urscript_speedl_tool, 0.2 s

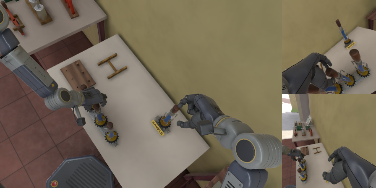R 175 555 174, -43 90 5, 12 0 99, 24, tips 15 20 124, 15 74 125, 7 43 74, -10 40 66, -22 39 60. L -112 886 302, 1 100 0, -84 1 -55, 38, tips 15 -21 124, 24 -73 126, 6 -73 125, -10 -40 66, -21 -39 59. Base. Camera 1946, 9 92 38, 99 -10 0

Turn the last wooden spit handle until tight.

speedl(in_tool([0.002, 0.000, 0.000, 0.00, 0.00, 0.00]), a=5) # right
rq_move(192) # right
set_thumb([0.000, 0.000, 0.000]) # right
set_index([0.000, 0.000, 0.000]) # right
set_middle([0.000, 0.000, 0.000]) # right
set_ring([0.000, 0.000, 0.000]) # right
set_little([0.000, 0.000, 0.000]) # right
speedl(in_tool([-0.003, 0.003, -0.001, -0.01, -0.02, -1.73]), a=5) # left
rq_move(156) # left
set_thumb([0.000, 0.000, 0.000]) # left
set_index([0.000, 0.000, 0.000]) # left
set_middle([0.000, 0.000, 0.000]) # left
set_ring([0.000, 0.000, 0.000]) # left
set_little([0.000, 0.000, 0.000]) # left
set_base([0.000, 0.000, 0.00])
